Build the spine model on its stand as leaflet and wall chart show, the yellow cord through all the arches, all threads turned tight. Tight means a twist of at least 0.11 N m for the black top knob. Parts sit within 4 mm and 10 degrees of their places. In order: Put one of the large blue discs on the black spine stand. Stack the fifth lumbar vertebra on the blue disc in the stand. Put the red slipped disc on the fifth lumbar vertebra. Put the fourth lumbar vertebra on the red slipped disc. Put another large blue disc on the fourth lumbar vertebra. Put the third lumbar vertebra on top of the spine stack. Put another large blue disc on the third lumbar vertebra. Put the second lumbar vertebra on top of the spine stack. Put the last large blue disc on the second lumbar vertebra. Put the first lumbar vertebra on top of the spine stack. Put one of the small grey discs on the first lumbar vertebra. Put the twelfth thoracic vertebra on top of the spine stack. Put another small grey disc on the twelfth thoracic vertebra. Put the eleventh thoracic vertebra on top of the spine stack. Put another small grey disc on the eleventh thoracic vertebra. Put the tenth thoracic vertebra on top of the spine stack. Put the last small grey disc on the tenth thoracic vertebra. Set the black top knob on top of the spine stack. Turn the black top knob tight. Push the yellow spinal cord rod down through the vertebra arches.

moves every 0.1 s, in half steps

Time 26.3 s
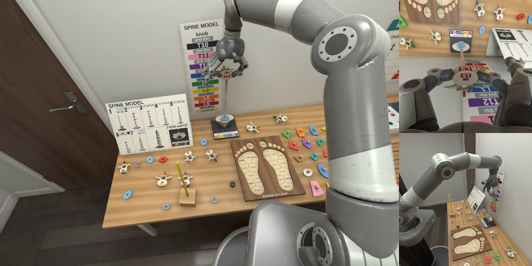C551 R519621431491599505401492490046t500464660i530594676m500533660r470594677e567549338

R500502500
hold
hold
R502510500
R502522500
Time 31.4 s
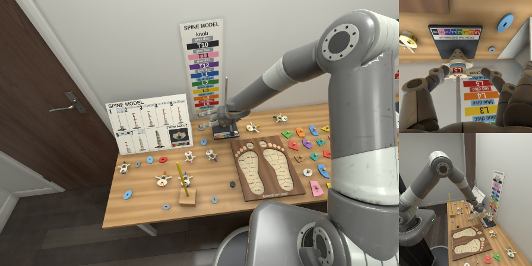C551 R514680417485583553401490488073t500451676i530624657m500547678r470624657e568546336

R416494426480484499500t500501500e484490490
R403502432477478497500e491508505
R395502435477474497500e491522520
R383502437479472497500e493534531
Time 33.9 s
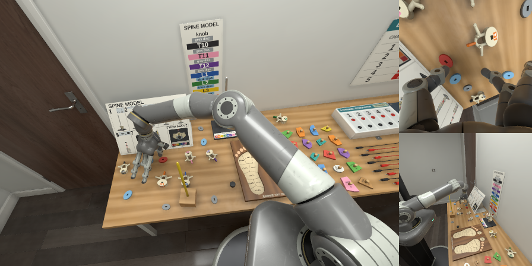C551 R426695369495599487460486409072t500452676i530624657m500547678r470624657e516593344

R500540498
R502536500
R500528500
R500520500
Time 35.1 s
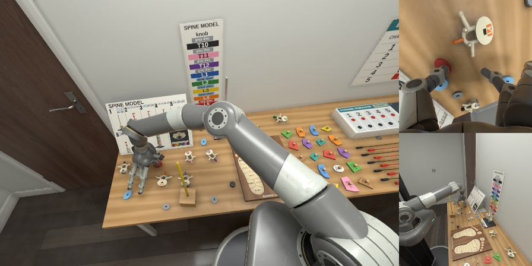C551 R419705360495599488462487408073t500450676i530624657m500547678r470624657e509599341

R464504453
R464502451t500502500
R464502451
R464502453
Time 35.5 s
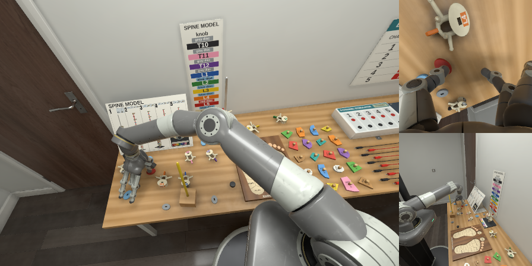C551 R411705350496599488462487408073t500451676i530624657m500547678r470624657e503600336

R464502453e477514481
R465502455
R470504462t500502501
R479504471
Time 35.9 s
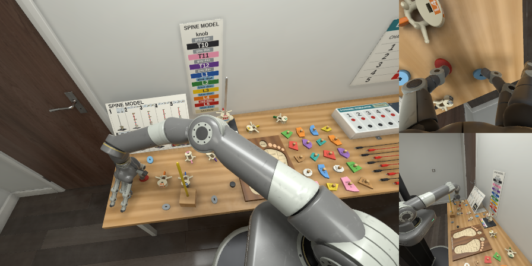C551 R404705341495599488462487408072t500451676i530624657m500547678r470624657e497602331

R487504480
R492504489
hold
Rt500501500
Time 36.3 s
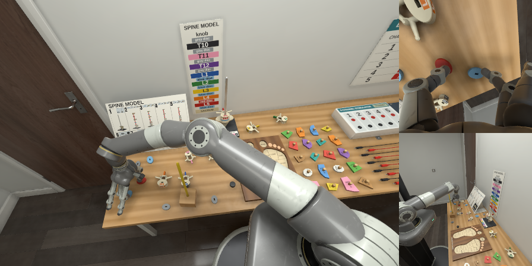C551 R402705339495599488462487408072t500452676i530624657m500547678r470624657e496602330

hold
hold
R502490498t500504494m500496494
R502474498t500508488m500488482
R500446502t500510483m500489483
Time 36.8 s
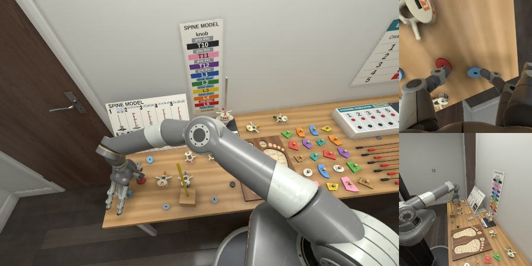C551 R402704339495599488462487408065t500455674i530624657m500543675r470624657e497600330

R500424502500498500500t500508491m500499500
R501422504500492500500t500502499i500497503m500498503r500496503
R501438506500486500500t500497501i500500499m500498497r500501500
R502466516502476500500t500498498m500497493
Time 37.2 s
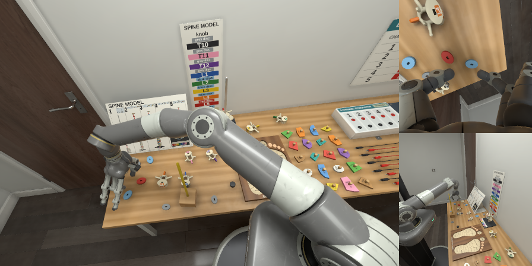C551 R402687340495599488468487406048t500464663i530624658m500534666r470623658e498591330

R504492526506466497500t500501495m500499494r500502499
R505510532508454497500t500501498i500503498m500500501r500499501
R507520535510446498500t500500498i500505496m500500499r500499501
R515534534512448500500t500501500i500504496m500497498e499522508
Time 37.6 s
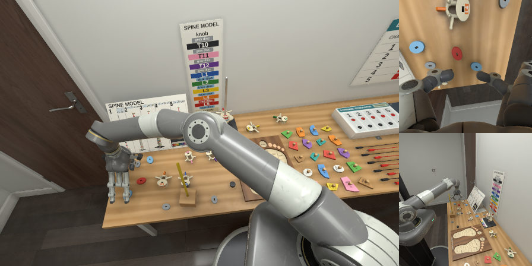C551 R403688347500600492501492400047t500463659i530623659m500534662r470624657e496594328

R520544525510456500500t500503499i500499501m500493496r500496503
R523554519506466501500t500501500i500502498m500501500r500500499
R521552515504476501500m500503501r500501499
R513540508502486502500i500503497
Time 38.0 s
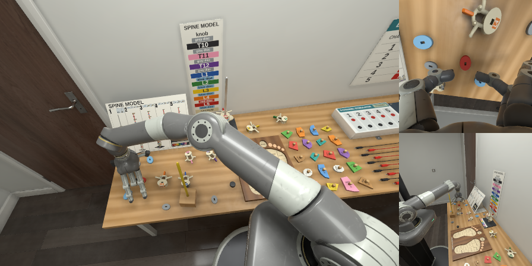C551 R407698351501600497526497404042t500465658i530622659m500531659r470622659e498598331

R507526503502494500500i500503497
R502512502
Rt500500499
hold
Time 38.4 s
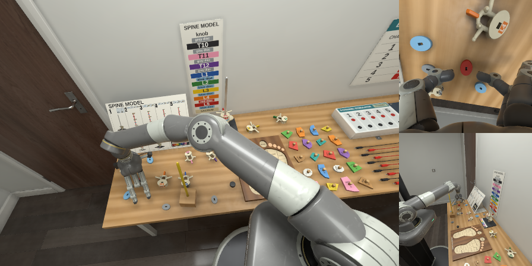C551 R408703352501600498530498405045t500465658i530622659m500533660r470625657e498600332

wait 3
R500500498
hold
R500500498
hold
hold
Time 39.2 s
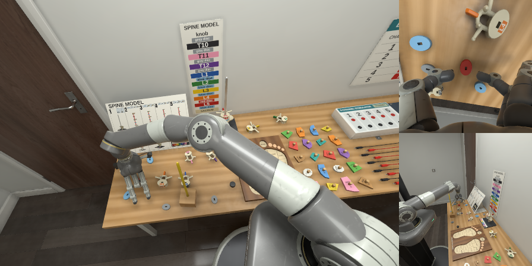C551 R408703352501600498530498405045t500465658i530622659m500533660r470625657e498600332

R495512495500502500500
R493528491500504500500
R492542489
R495546493500502502500
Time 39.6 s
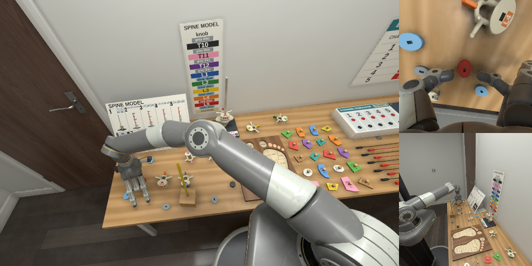C551 R407710350501600498529498404045t500465658i530622659m500533660r470625657e496604330

R498536498500502502500
R500522500
R500510500
hold
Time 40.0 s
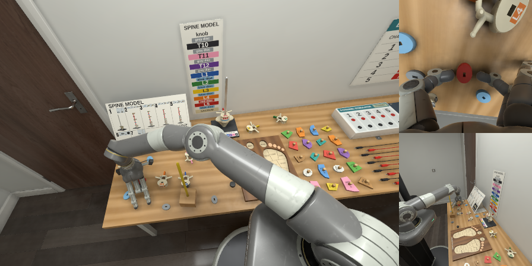C551 R407714350500600498528498404045t500465657i530622659m500533660r470625657e495607329

hold
Rt500506501i500503497m500496500
Rt500514500m500488500
Rm500488500
Rt500510500i500503497m500489500
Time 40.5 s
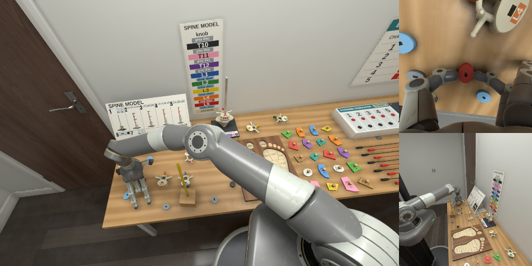C551 R406714350500600498528498404030t500473658i530622660m500526661r470625657e495607330

Rt500498499i500502498m500499498r500499501
Rt500499498i500498501m500496497r500493506
Ri500495504m500495496
R500498500t500503499i500494505m500494498r500492506
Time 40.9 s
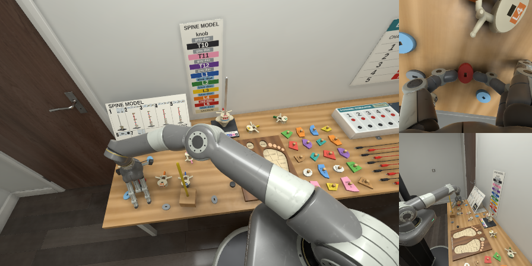C551 R407714350500600498528498404030t500472658i530616664m500526659r470619662e495607330

R500496500t500503499i500495504r500492506
R500494500i500495503r500492506
R500492500i500496503r500492505
R500480500i500497502r500492505
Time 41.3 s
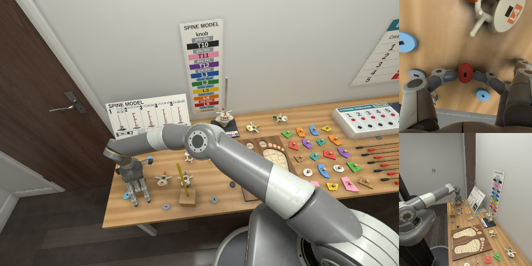C551 R406712350500600498528498404030t500472658i530611668m500525660r470609669e495607330

R502464502500502500500i500495503r500492505
R503432504500506500500i500498502r500492505
R507404505500512500500t500504499i500497502r500493504e520438509
R514384512500526500500i500496502r500496502e528426512
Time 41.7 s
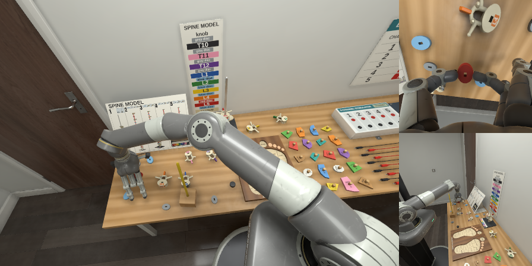C551 R407696351500600498521499402030t500472658i530608670m500525660r470600674e498597331

R523376519500542498500i500497502r500498501e536424511
R534382527500564498500e540422510
R543398532498582498500i500498501r500498501
R548420537498590500500i500499500
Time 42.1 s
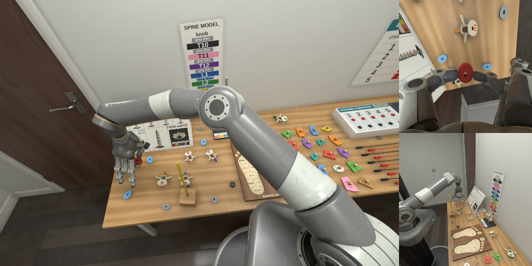C551 R414674356499600499478499403029t500473658i530605672m500525660r470599675e507579334

R551440541498592498500
R551454541498592498500i500498501
R551462541500592498500i500496502e542464508
R551466541500592498500
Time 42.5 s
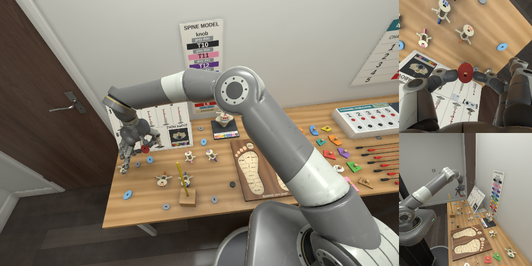C551 R426662366498600499415498448030t500473658i530601674m500525660r470598675e517569336

R551468541500592500500
R553470541500592500500i500497501
R555468540498592498500
R555466542498592498500e534472499
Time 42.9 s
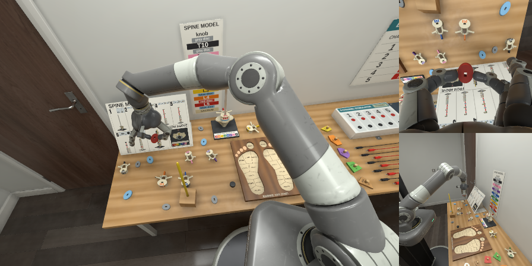C551 R438655375498600500401498517029t500473658i530598675m500525660r470598675e525561336

R555464542500592500500e536470499
R557464542500592500500
R557464540500592498500
R557464542500592498500
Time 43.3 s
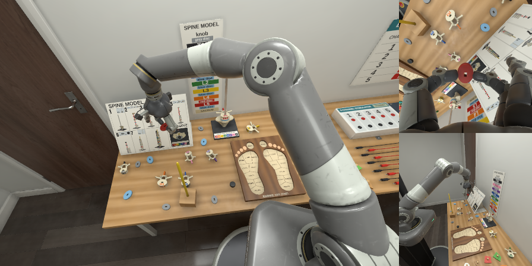C551 R450647384499600501436498577029t500473658i530598675m500525660r470598675e532554334

R557462540500592500500
R559460540500592500500
R559462540500592500500e523478490
R556464538500592500500e521482493
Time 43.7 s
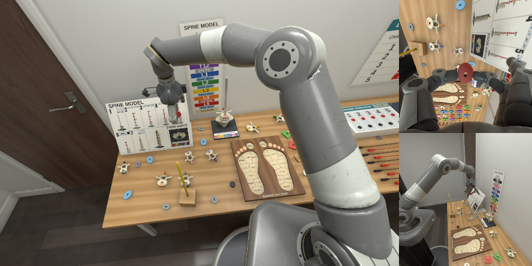C551 R461640392500600502493498600029t500473658i530598675m500525660r470598675e537548332

R558464538500592498500e517484491
R558462536500592498500
R558462536500592500500
R556464536500592500500
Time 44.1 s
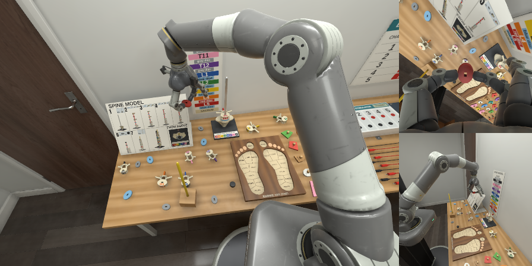C551 R476631401501600501567499574029t500473658i530598675m500525660r470598675e541544329

R558464536500592498500
R556464536500592498500
R554466536500592500500
R556466536500592500500
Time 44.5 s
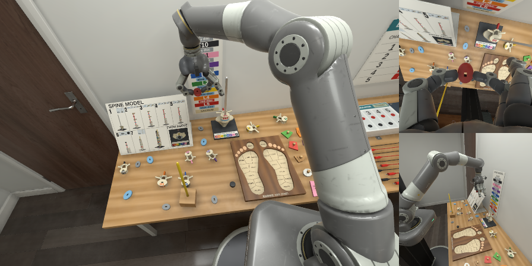C551 R486624408501600500598499521029t500473658i530598675m500525660r470598675e542543328

R556466536500592498500e509504505
R554464536502592498500e507506509
R554466538500592498500
R555466540500592500500
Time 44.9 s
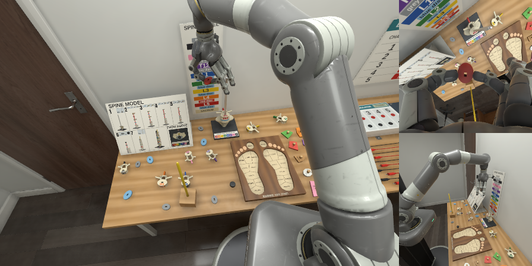C551 R500615418501600498583498444029t500473658i530598675m500525660r470598675e544544330

R555468540500592500500
R554468538500588498500
R552470539500582498500
R546478534502568498500
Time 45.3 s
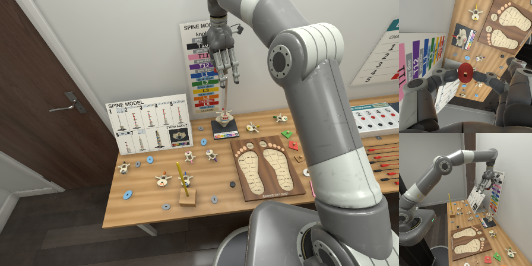C551 R512608426500600498531498405029t500473658i530598675m500525660r470598675e544549334

R539482528502550500500
R529488520500532500500
R520494513500518500500
R509500509
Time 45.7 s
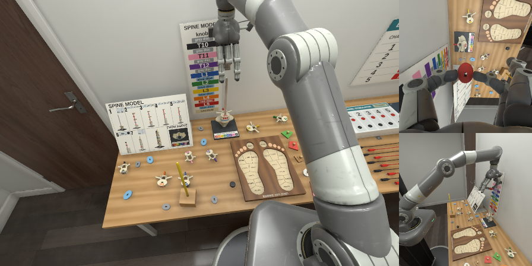C551 R517607430500600498509498400029t500473658i530598675m500525660r470598675e545552338

R502498502
hold
R500500500500500500500
R500500500
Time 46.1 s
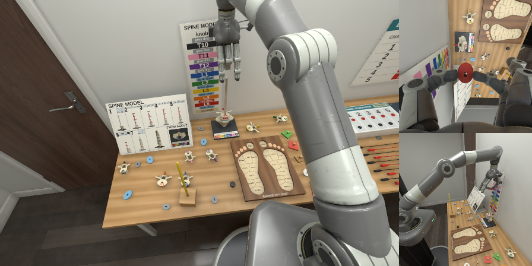C551 R517606430500600498509498400029t500473658i530598675m500525660r470598675e545553338

hold
hold
R502510500502500502500
R506526501503500504500
R508542501503500504500
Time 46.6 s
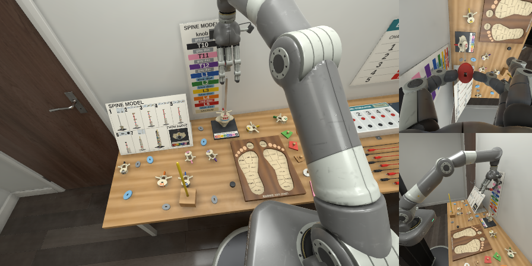C551 R518609430499600499509499400029t500473658i530598675m500525660r470598675e546551337

R510552502505500503500
R507550503505500503500
R502538500
R500526500
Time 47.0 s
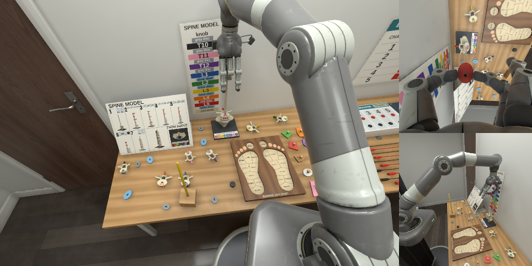C551 R519620431497600501509502400029t500473658i530598675m500525660r470598675e548548335

R500516500e510500502
R502508500e510500502
Re504500499
hold
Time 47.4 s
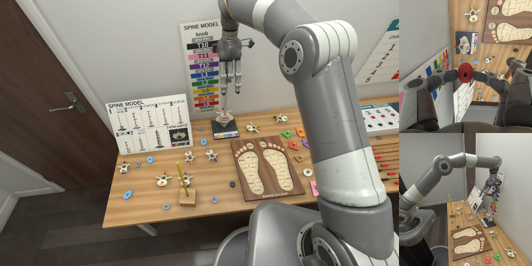C551 R519622431497600501509502400029t500473658i530598675m500525660r470598675e550548335

hold
R500510500
R500520500500500502500
R500530500498500510500
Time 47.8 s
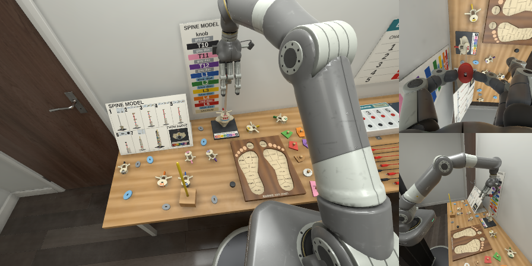C551 R519624431496600501509502400029t500473658i530598675m500525660r470598675e550548336

R502536498497500523500
R504544499497498535500
R502554500494498543500t500503499i500502499m500496500r500502499
R502556500493498548500
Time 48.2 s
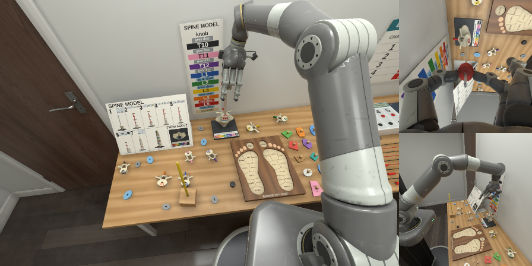C551 R519632431474596499510502401028t500474657i530598675m500525660r470598675e560548337

R500556500495498547500
R500548498496500541500
R500544498497500535500i500499500m500495498r500499500
R500548498499500522500
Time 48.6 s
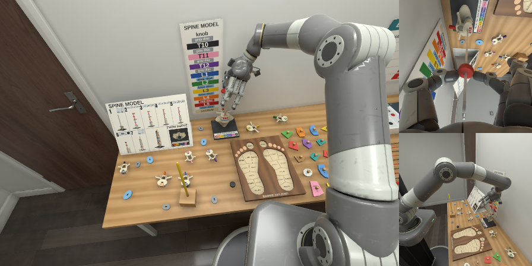C551 R518643431446584496510502401028t500474657i530599674m500525661r470599675e573554341

R498560498500500510500
R498576498
R498594500
R500602500e510548529
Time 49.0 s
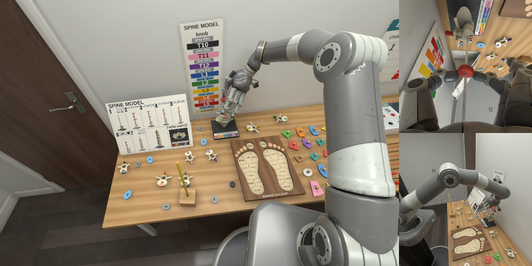C551 R518658431443582496510502401028t500474657i530598674m500525660r470598675e575560346

R500600498e510550529
R500586498e506544525
R500568498
R500548498
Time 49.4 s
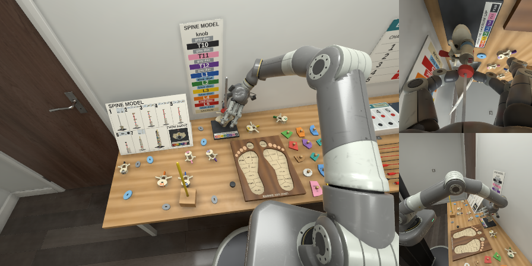C551 R518676431443582496510502401028t500474657i530598674m500525660r470598675e577570351

R500530498
R500514500
hold
hold
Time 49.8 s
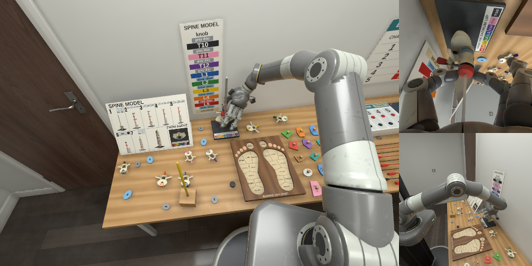C551 R518680431443582496510502401028t500474657i530598674m500525660r470598675e577572352

hold
R500502498t500501500m500497499
R500504498t500500499m500499500
Rt500498500m500502500
Rt500497500m500503500
Rt500496501m500505500
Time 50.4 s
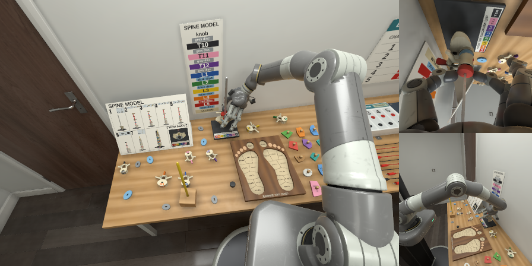C551 R518681431443582496510502401031t500472657i530598674m500526660r470598675e577572352

Rt500493502i500508496m500506500r500508496
Rt500495501i500517491r500515491
Ri500519488r500519488
Ri500516489r500516489
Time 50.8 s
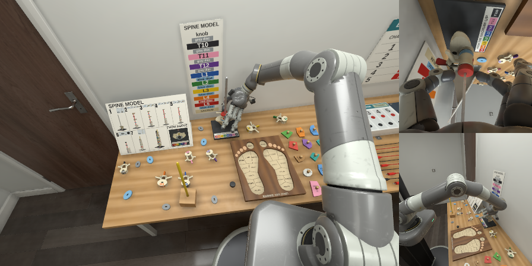C551 R518681431443582496510502401042t500467658i530610668m500532660r470608669e577572352

R502498500t500497500i500511492m500502500r500512491
R512492502t500494506i500507494m500507507r500507494
R527480502t500492508i500503497r500504496
R551462500500496500500i500503497m500505506
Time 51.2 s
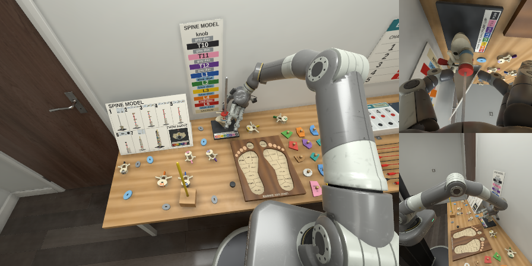C551 R520680431443582496510502401050t500463661i530622660m500537664r470622659e578571351

R570448495500492498500r500502499
R574444483499482496500t500497502
R563450462499468494500
R539464437501450492500t500501499e510478484
